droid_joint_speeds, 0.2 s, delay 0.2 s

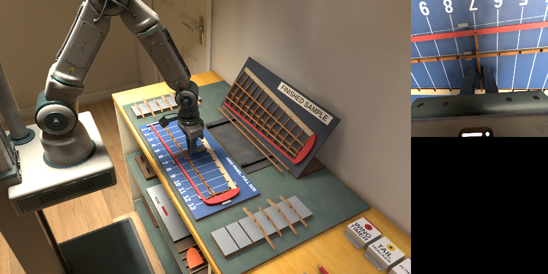R joints 11 27 -9 128 12 23 -30, 443 -122 51, 6 0 -100, 0 100 0, 15. Torso joints 539. Base. Camera 66 -926 801, 37 69 -62, 89 -46 2

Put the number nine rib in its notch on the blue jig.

[-0.01, -0.01, -0.01, 0.00, -0.01, 0.01, 0.01, 0.87, 0.000, 0.000, 0.000, 0.00]
